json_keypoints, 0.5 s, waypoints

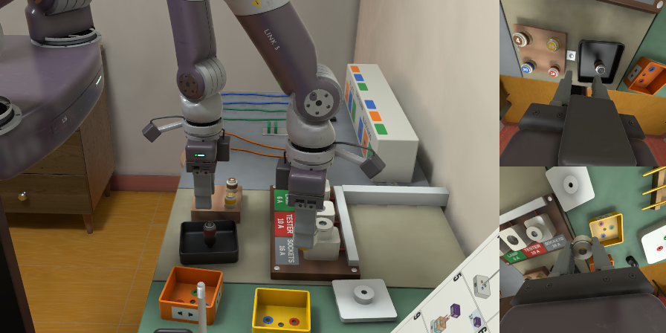R 513 -151 137, 1 0 -100, -14 -99 0, 35. L 341 10 93, 0 0 -100, 0 -100 0, 39. Base. Camera 453 -812 620, -3 87 -49, 100 4 1
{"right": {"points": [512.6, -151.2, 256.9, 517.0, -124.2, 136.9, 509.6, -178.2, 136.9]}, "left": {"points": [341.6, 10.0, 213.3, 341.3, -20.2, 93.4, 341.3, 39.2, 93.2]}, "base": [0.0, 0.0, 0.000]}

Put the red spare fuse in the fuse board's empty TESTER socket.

{"right": {"points": [512.9, -150.6, 257.0, 516.6, -128.5, 137.0, 510.6, -172.9, 137.0]}, "left": {"points": [326.1, 71.2, 207.0, 325.2, 41.6, 87.0, 325.1, 101.0, 87.0]}, "base": [-0.1, 0.0, 0.000]}
